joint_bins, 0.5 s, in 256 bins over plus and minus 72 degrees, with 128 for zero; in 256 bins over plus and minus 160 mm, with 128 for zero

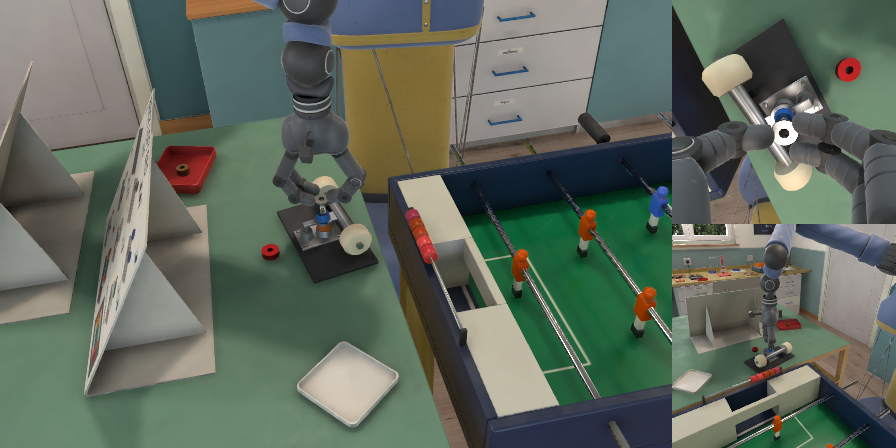R joints 113 33 -120 107 -69 13 -98, 752 -173 849, 1 0 -100, -19 -98 0, 15, tips 0 -21 159, 15 17 160, -15 17 160. Torso joints 566. Base. Camera 1699 -80 1576, -77 -6 -64, -2 100 -6

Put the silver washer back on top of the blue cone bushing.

128 128 128 128 128 128 128 0 128 128 128 128 128 128 128 128 128 128 128 128 128
